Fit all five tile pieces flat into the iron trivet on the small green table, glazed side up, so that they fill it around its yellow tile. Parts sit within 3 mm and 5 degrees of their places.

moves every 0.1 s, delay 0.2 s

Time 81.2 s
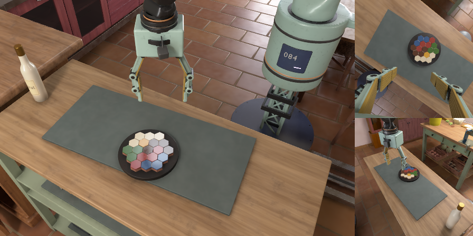C547 R489647418500600501400500501121e555481471

hold
hold
hold
hold
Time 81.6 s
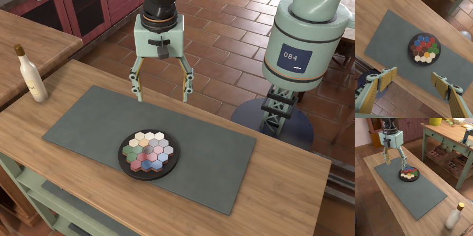C547 R489647418500600501400500501121e555481471

hold
hold
hold
hold
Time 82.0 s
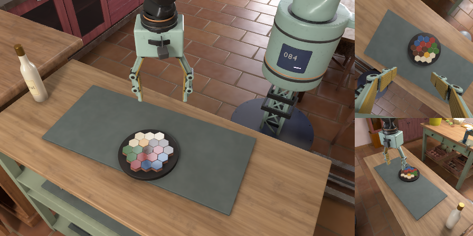C547 R489647418500600501400500501121e555481471

done
